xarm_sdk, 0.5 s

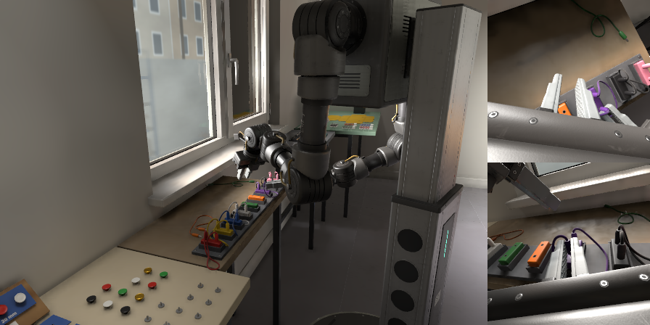R 429 19 798, 78 61 -14, 61 -79 0, 8. L 487 97 843, 54 -18 -82, -29 -96 2, 22. Base. Camera -367 949 1235, 68 -68 -27, -71 -70 -2
right.set_servo_cartesian([428.7, 19.2, 797.9, 179.4, -82.0, 38.3])
right.set_gripper_position(63)
left.set_servo_cartesian([487.2, 96.8, 843.2, 178.9, -34.5, -16.2])
left.set_gripper_position(171)
base.move(0.0, 0.0, 0.0)

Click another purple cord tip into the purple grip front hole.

right.set_servo_cartesian([428.9, 19.2, 793.8, 179.6, -81.9, 38.2])
right.set_gripper_position(1)
left.set_servo_cartesian([491.9, 103.4, 843.0, 179.0, -30.6, -16.0])
base.move(-0.1, 0.0, 0.0)
